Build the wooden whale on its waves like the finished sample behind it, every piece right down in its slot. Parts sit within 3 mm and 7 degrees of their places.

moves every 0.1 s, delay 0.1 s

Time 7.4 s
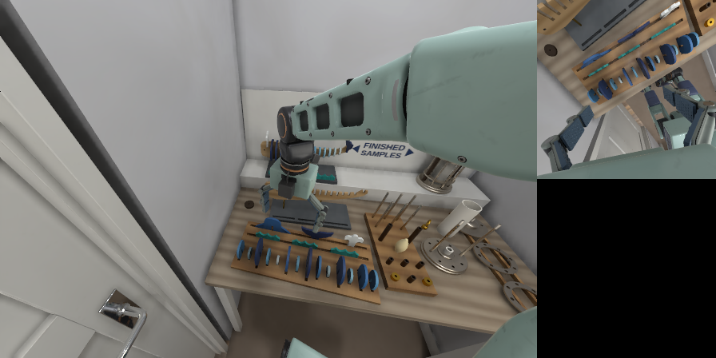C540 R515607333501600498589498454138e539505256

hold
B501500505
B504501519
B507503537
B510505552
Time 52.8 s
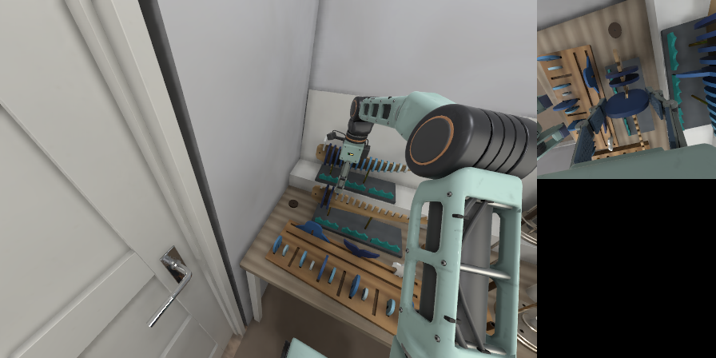C540 R571620387500600500545500590082e562531301

R500518500
R500518500
R500518500
R500519500
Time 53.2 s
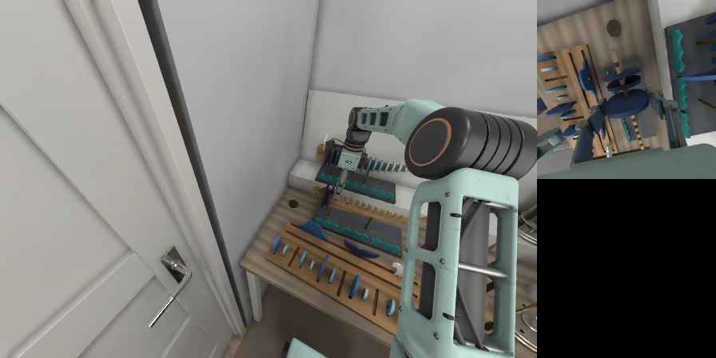C540 R571627387500600501545499590082e562532302

R500519500
R500518500
R500519500
R500518500
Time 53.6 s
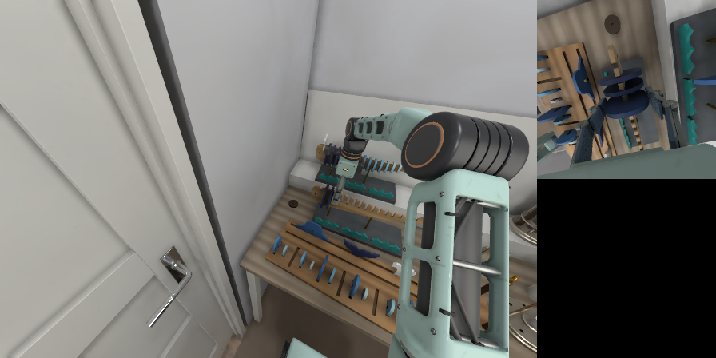C540 R571635387500600501545499590082e563534304

R500516500
R500513500
R500508500
hold
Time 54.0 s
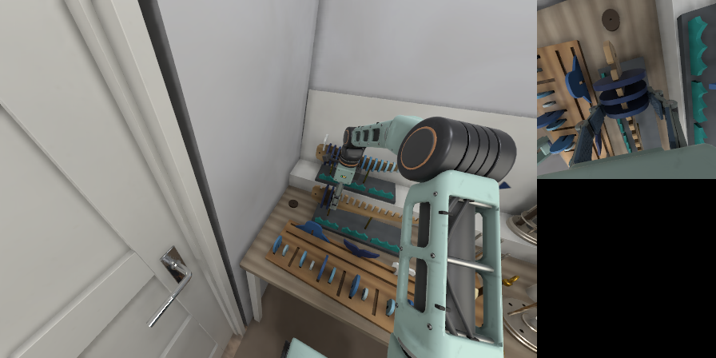C540 R571642387500600501544499590082e564537306

hold
R500501500500500500512
hold
hold
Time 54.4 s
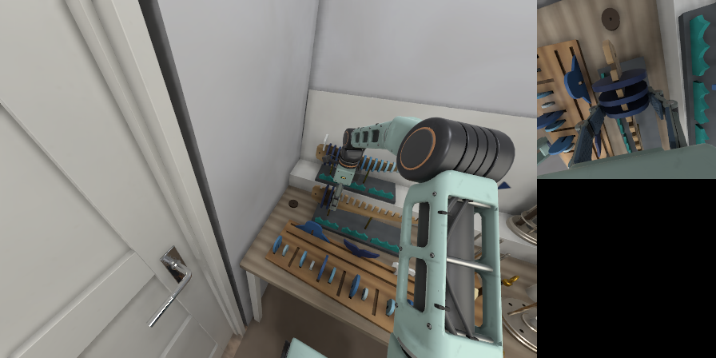C540 R571643387500600501544499590085e564537306

hold
R500496500
R500489500
R500476499
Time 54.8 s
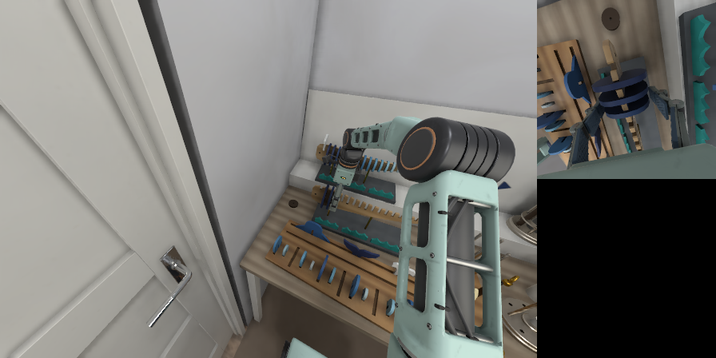C540 R571643387500600501544499590094e564537306

R499463496
R495459488
R490467475
R486481463499501500500
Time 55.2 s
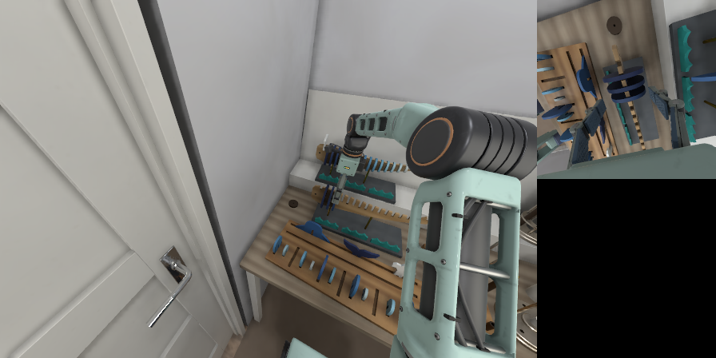C540 R570629384500600501544499590094e562530300

R483494455499502500500
R482505452499502500500
R482512452499502500500
R483516452499502501500
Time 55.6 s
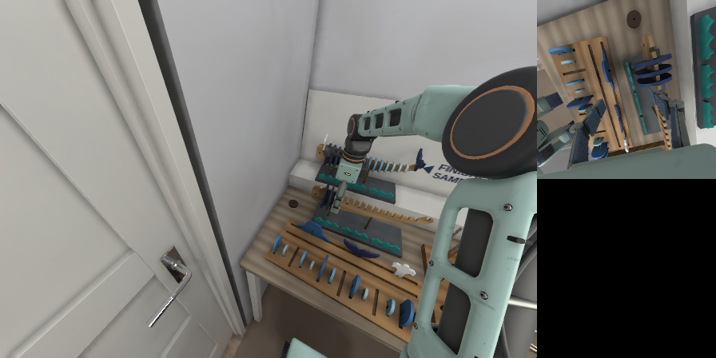C540 R563625367501600501546499589094e558518286

R483518454499502501500
R483519454499502500500
R482519454
R483520455499501500500
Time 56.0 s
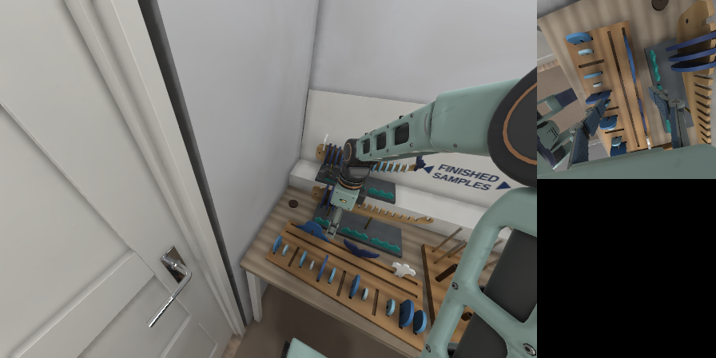C540 R556632346500600501549499587094e554511274

R485521458499502501500
R487520465
R491515477499501500500
R496509488
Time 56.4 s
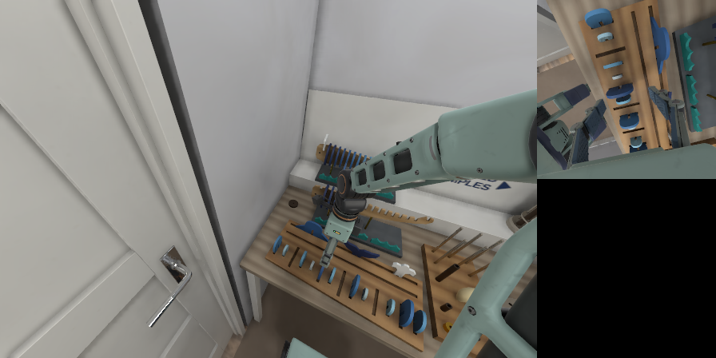C540 R549641328500600501551499586094e550508266

R499505496
R500501499
hold
hold
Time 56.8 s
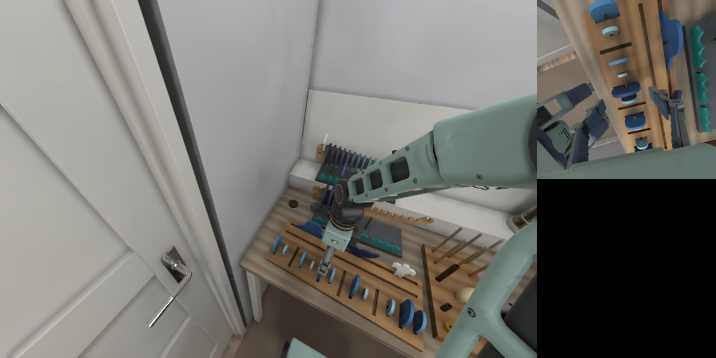C540 R548644325500600500551500586094e550508266

R500507500
R500516501
R499529501
R499537500e501513532
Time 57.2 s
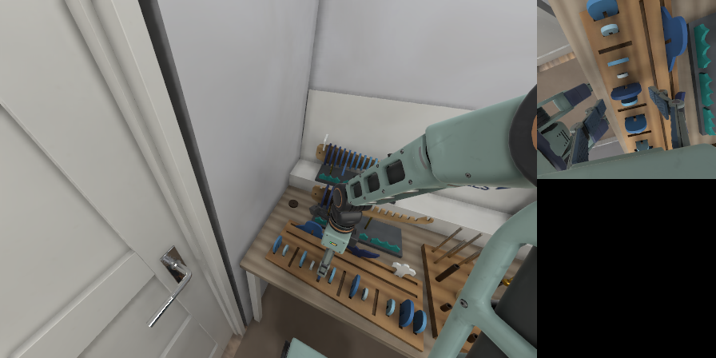C540 R548648325500600500551500586094e551509269

R499533500
R499522500501500500478
R500511500
R500504500
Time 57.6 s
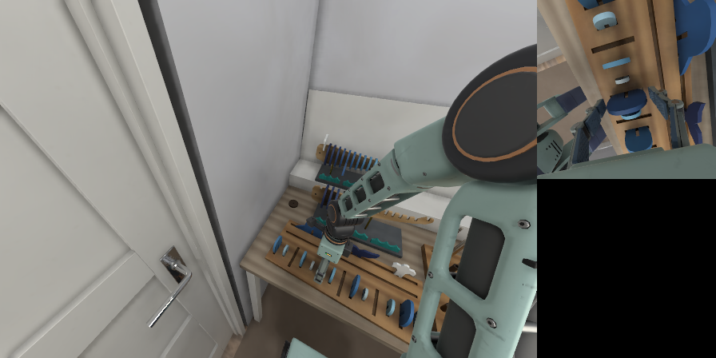C540 R548661325500600500551500586088e551514281

hold
hold
hold
R500498500500500500492
R500491500
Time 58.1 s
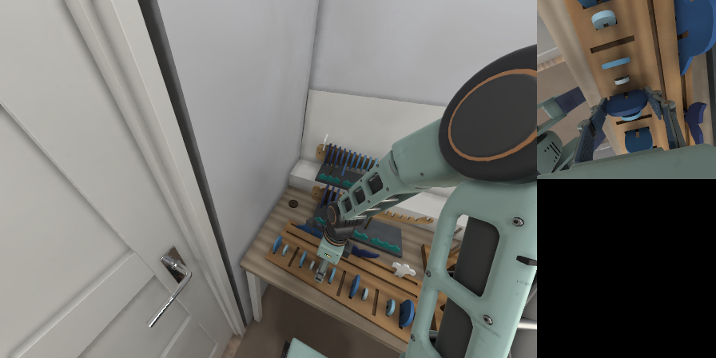C540 R548661325500600500551500586077e551514282

R501483501
R503470506
R505460512
R509456520499499500500
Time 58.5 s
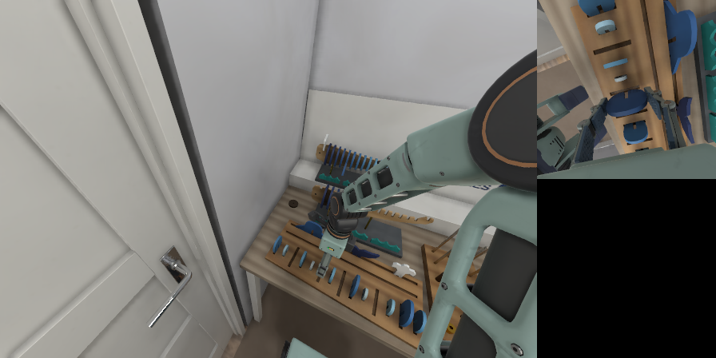C540 R548652327500600501551499586077e551511276

R513459527
R516464534500499500500
R519469538500498500500
R520474541
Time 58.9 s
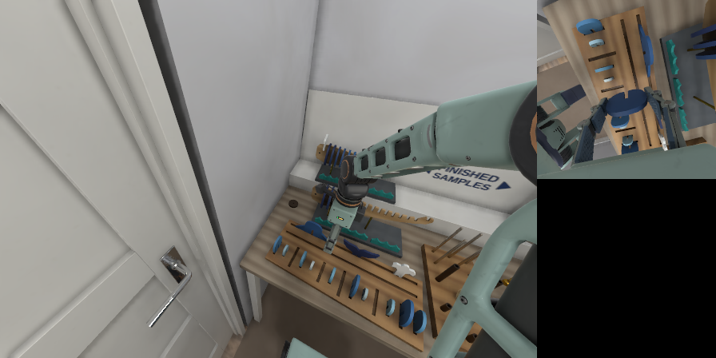C540 R554634339500600500550500587077e552509270

R521478543500499500500
R521481544501498500500
R522483545501498500500
R522485545501498499500
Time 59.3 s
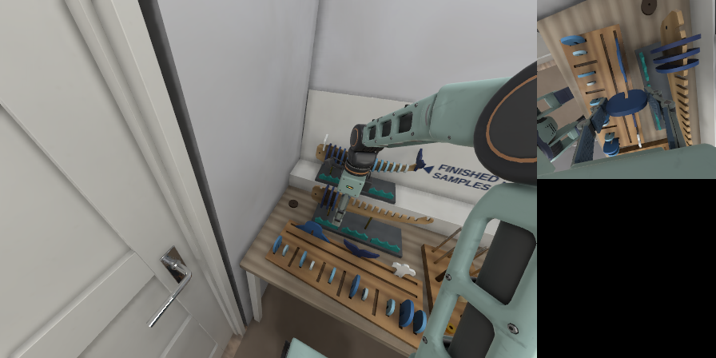C540 R563625358500600499547501588077e556513279

R522485546501498499500
R522486545
R520489541501499500500
R515495531501499500500
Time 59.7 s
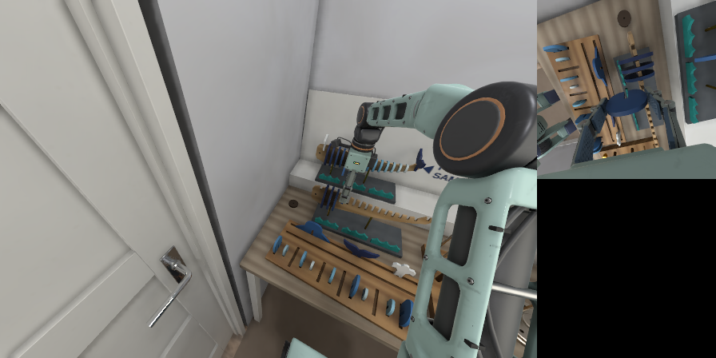C540 R572619377500600499546501589077e561523292

R510499520
R504501509501499499500
R501500503
hold
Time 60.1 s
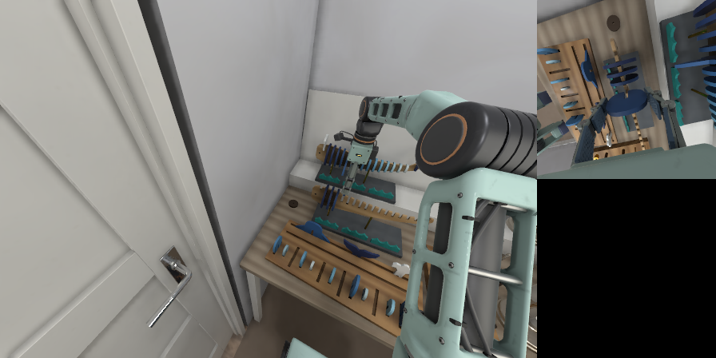C540 R576618384500600500544500590077e564529299

hold
R500506500
R500513500501500501500
R500518500
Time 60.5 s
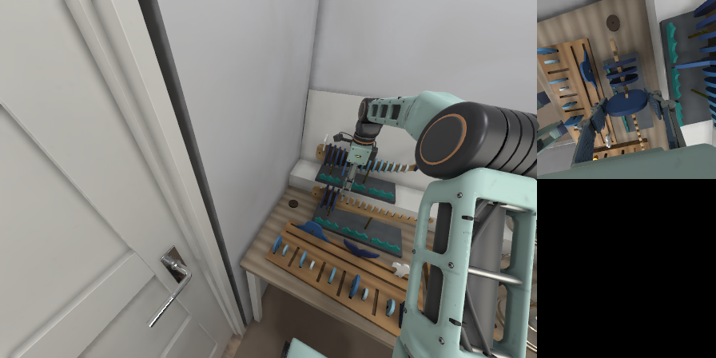C540 R576620384501600500544500590077e564529299

R500519500
R499521500
R499521500
R500520500
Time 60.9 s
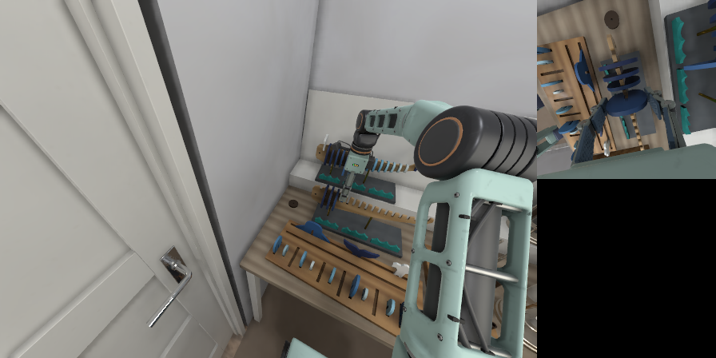C540 R576629384500600501544500590077e564531300

R500520500
R500521500
R500522500
R500518500
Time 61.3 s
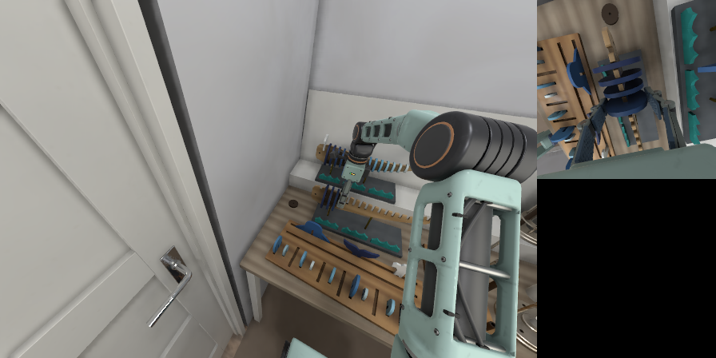C540 R576638384500600501544500590077e565534302

R500514500
R500509500
hold
hold
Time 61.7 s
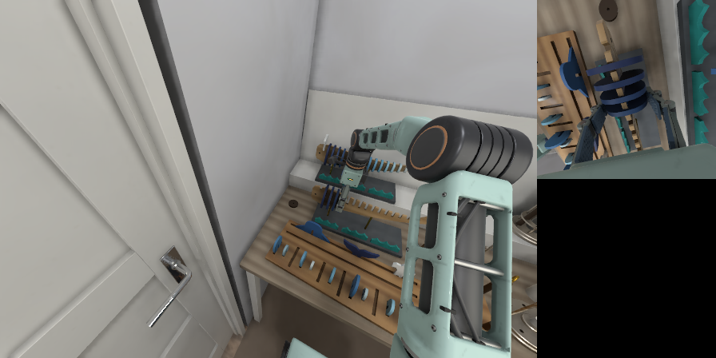C540 R576643384500600501544499590077e566536304

R500500500
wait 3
R500500500500500500512
hold
hold
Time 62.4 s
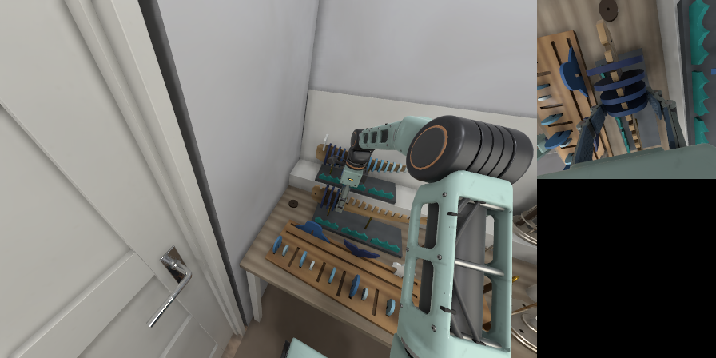C540 R576643384500600501544499590083e566535304

hold
R500497500
R500491500
R500481500
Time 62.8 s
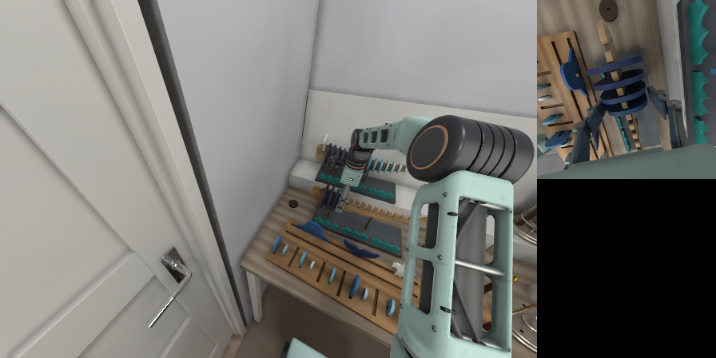C540 R576642384500600501544499590089e566535304

R500469500
R502464496500500500495
R507469488500501500500
R514480477499501500486
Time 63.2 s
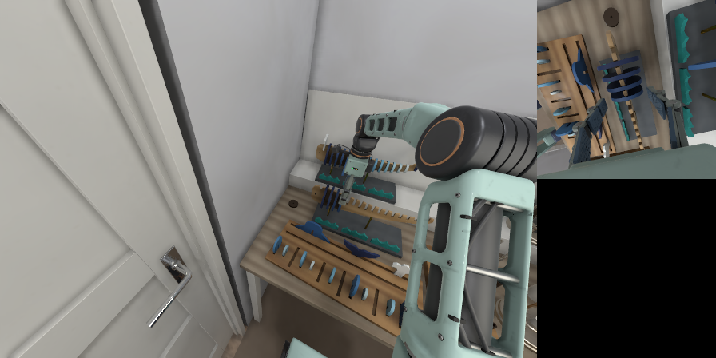C540 R577629383500600501544499590085e565531300

R521493466499501500500
R525503459500502500485
R527508456
R526512457499502500485
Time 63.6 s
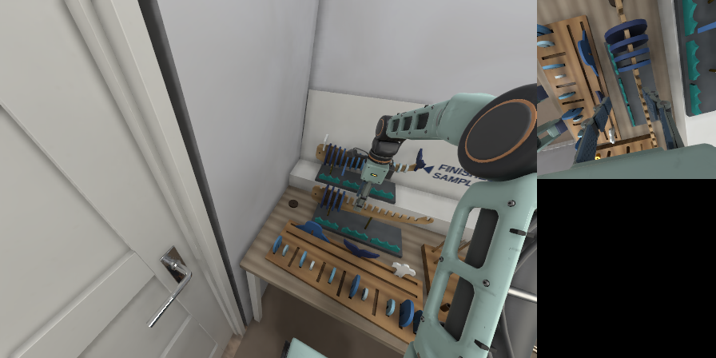C540 R586626368500600501546499589064e567523290

R527515457
R527516458499501500485
R526516458499502500500
R525517458499502500486
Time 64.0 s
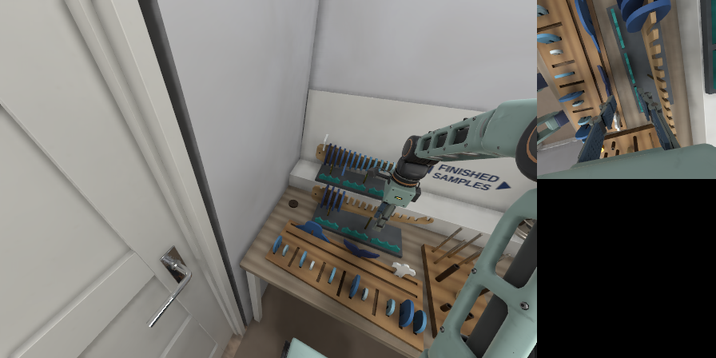C540 R598633350500600501548499588043e570517280

R526517458
R525517459500501500487
R524519461500502500500
R521518466499502500494
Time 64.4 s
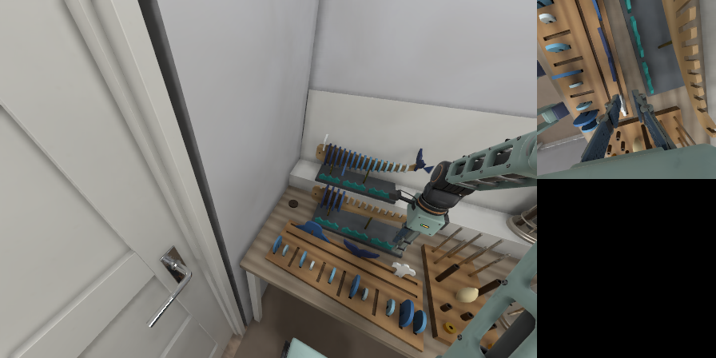C540 R609640332500600501550500587024e573515273

R514515477
R508510487
hold
R500501499
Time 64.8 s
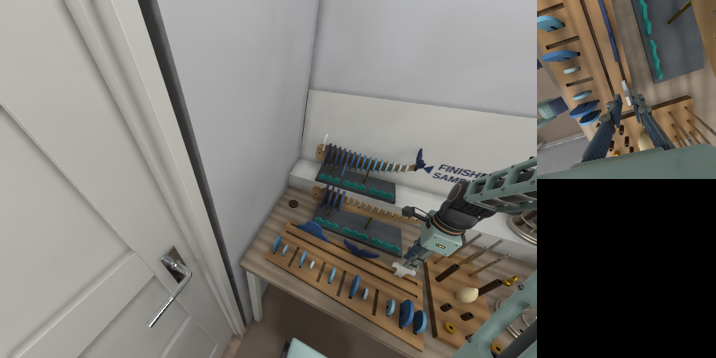C540 R615646323500600500551500586022e577516270

hold
hold
R501504500
R501509500
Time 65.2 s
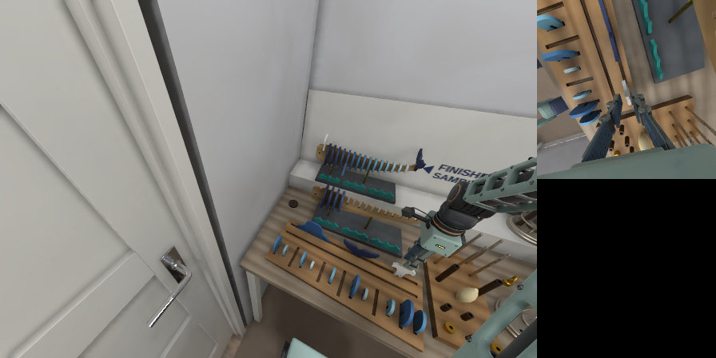C540 R614646323500600500551500586022e577516270

R501516500
R501520499
R501518499
R501513500501500499478
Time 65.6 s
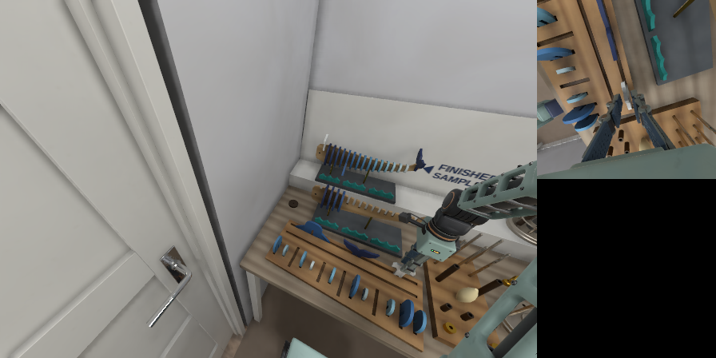C540 R615653323500600499551501586022e580518273

R500507500
R500503500500500500500
hold
hold
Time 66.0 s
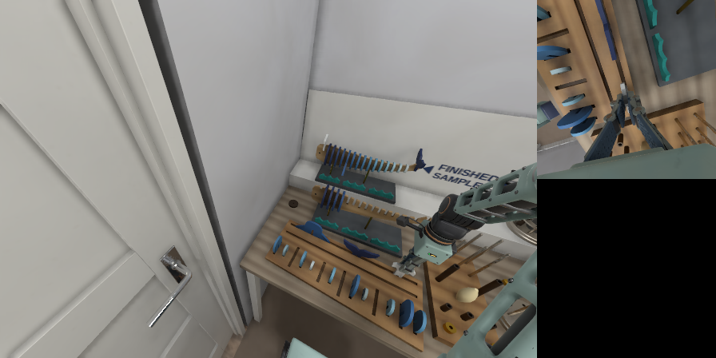C540 R615656323500600500551500586007e581520275

R500499500
R500497500
R500491500
R499483501500501500500
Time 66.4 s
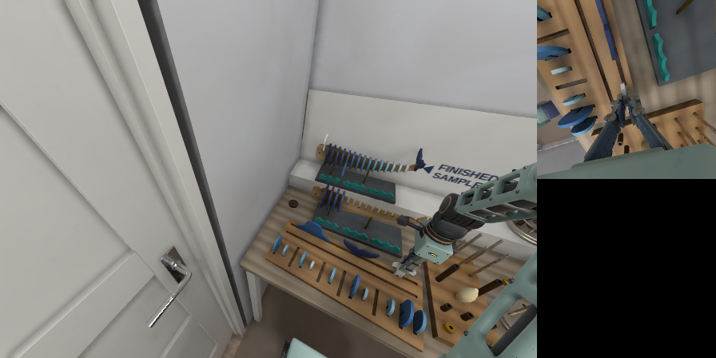C540 R615655323500600500551500586007e581519274

R495470507500504500500
R489460513500508500500
R483457521500513500500
R478462527500516500500
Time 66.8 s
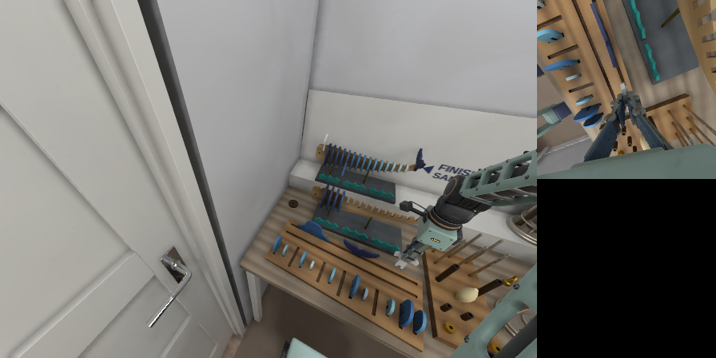C540 R612641327501600500559499581007e575515271

R476469530499517501500
R474474532499518501500
R475479532500519501500
R475481531500519500500
